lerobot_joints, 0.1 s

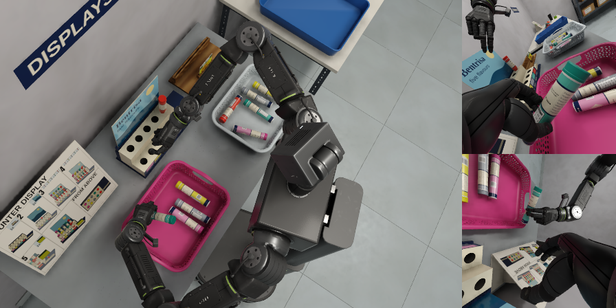R joints 106 45 -139 114 -14 -4 40, 510 -111 285, 69 13 -71, -25 96 -7, 54, tips 13 6 104, 20 72 105, 5 72 105, -8 34 55, -18 33 49. L joints 42 45 -69 90 102 -49 -62, 439 110 151, -9 -18 -98, -11 98 -17, 22, tips 13 -21 104, 21 -56 106, 6 -57 105, -8 -34 48, -18 -34 43. Torso joints 908. Base. Camera 262 392 1641, -1 -38 -93, -94 -31 14
{"right_j1.pos": 106.3, "right_j2.pos": 45.5, "right_j3.pos": -139.2, "right_j4.pos": 113.9, "right_j5.pos": -13.8, "right_j6.pos": -4.3, "right_j7.pos": 40.4, "right_grip.pos": 67, "right_thumb_x.pos": 12.5, "right_thumb_y.pos": 5.7, "right_thumb_z.pos": 104.3, "right_index_x.pos": 20.5, "right_index_y.pos": 72.1, "right_index_z.pos": 105.0, "right_middle_x.pos": 5.0, "right_middle_y.pos": 72.4, "right_middle_z.pos": 105.2, "right_ring_x.pos": -8.3, "right_ring_y.pos": 34.3, "right_ring_z.pos": 55.2, "right_little_x.pos": -18.2, "right_little_y.pos": 33.1, "right_little_z.pos": 49.1, "left_j1.pos": 41.7, "left_j2.pos": 45.0, "left_j3.pos": -69.3, "left_j4.pos": 89.8, "left_j5.pos": 102.2, "left_j6.pos": -49.0, "left_j7.pos": -61.9, "left_grip.pos": 28, "left_thumb_x.pos": 13.4, "left_thumb_y.pos": -21.1, "left_thumb_z.pos": 104.3, "left_index_x.pos": 20.5, "left_index_y.pos": -55.7, "left_index_z.pos": 105.6, "left_middle_x.pos": 6.1, "left_middle_y.pos": -56.6, "left_middle_z.pos": 105.0, "left_ring_x.pos": -7.9, "left_ring_y.pos": -34.1, "left_ring_z.pos": 48.4, "left_little_x.pos": -18.0, "left_little_y.pos": -34.4, "left_little_z.pos": 43.5, "t1.pos": 908.3, "forward.pos": 0.0, "left.pos": 0.0, "turn_left.pos": 0.0}

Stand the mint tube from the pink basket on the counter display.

{"right_j1.pos": 104.0, "right_j2.pos": 42.1, "right_j3.pos": -135.8, "right_j4.pos": 119.3, "right_j5.pos": -17.0, "right_j6.pos": -9.0, "right_j7.pos": 36.9, "right_grip.pos": 67, "right_thumb_x.pos": 12.6, "right_thumb_y.pos": 5.6, "right_thumb_z.pos": 104.3, "right_index_x.pos": 20.5, "right_index_y.pos": 72.3, "right_index_z.pos": 105.0, "right_middle_x.pos": 5.0, "right_middle_y.pos": 72.6, "right_middle_z.pos": 105.2, "right_ring_x.pos": -8.4, "right_ring_y.pos": 34.5, "right_ring_z.pos": 55.2, "right_little_x.pos": -17.9, "right_little_y.pos": 33.1, "right_little_z.pos": 49.0, "left_j1.pos": 44.4, "left_j2.pos": 39.5, "left_j3.pos": -68.0, "left_j4.pos": 81.7, "left_j5.pos": 107.7, "left_j6.pos": -53.4, "left_j7.pos": -53.5, "left_grip.pos": 9, "left_thumb_x.pos": 16.6, "left_thumb_y.pos": -48.3, "left_thumb_z.pos": 94.3, "left_index_x.pos": 18.2, "left_index_y.pos": -41.0, "left_index_z.pos": 100.8, "left_middle_x.pos": 5.1, "left_middle_y.pos": -43.8, "left_middle_z.pos": 100.0, "left_ring_x.pos": -8.9, "left_ring_y.pos": -35.0, "left_ring_z.pos": 47.5, "left_little_x.pos": -17.8, "left_little_y.pos": -34.5, "left_little_z.pos": 43.3, "t1.pos": 908.4, "forward.pos": 0.0, "left.pos": 0.0, "turn_left.pos": 0.0}
